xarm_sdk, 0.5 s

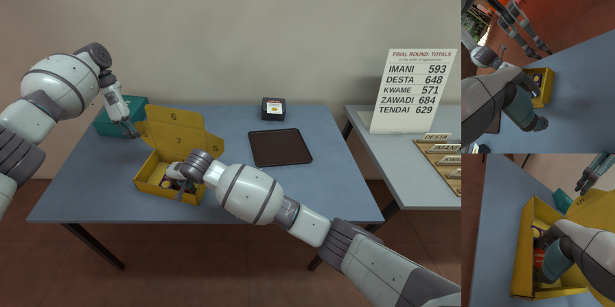R 652 74 28, 12 -13 -98, 73 68 0, 51, tips 20 22 153, 30 93 155, 6 93 155. L 848 250 196, 28 -13 -95, 92 32 23, 64, tips 21 -16 153, 30 -101 155, 6 -100 155. Base. Head -10 47. Camera 131 -14 750, 67 -12 -73, -17 -98 0
right.set_servo_cartesian([651.8, 73.7, 28.3, -179.9, 10.1, 132.9])
right.set_gripper_position(361)
right.move_thumb(19.8, 21.8, 153.1)
right.move_index(29.7, 92.6, 154.8)
right.move_middle(6.2, 92.9, 155.0)
left.set_servo_cartesian([848.1, 249.9, 195.6, 166.4, 12.1, 106.0])
left.set_gripper_position(458)
left.move_thumb(20.9, -15.9, 153.4)
left.move_index(30.3, -100.6, 155.0)
left.move_middle(6.2, -100.3, 154.9)
base.move(0.0, 0.0, 0.0)
head.move(-10.0, 47.0)

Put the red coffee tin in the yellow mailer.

right.set_servo_cartesian([651.7, 73.6, 28.3, -179.5, 10.4, 133.0])
right.set_gripper_position(387)
right.move_thumb(20.4, 19.0, 153.2)
right.move_index(29.7, 93.7, 154.8)
right.move_middle(6.0, 95.2, 155.0)
left.set_servo_cartesian([848.3, 249.9, 195.4, 166.4, 12.1, 106.0])
left.set_gripper_position(459)
left.move_thumb(21.0, -15.7, 153.4)
left.move_index(30.3, -100.8, 155.0)
left.move_middle(6.2, -99.7, 155.0)
base.move(-0.1, 0.2, 0.0)
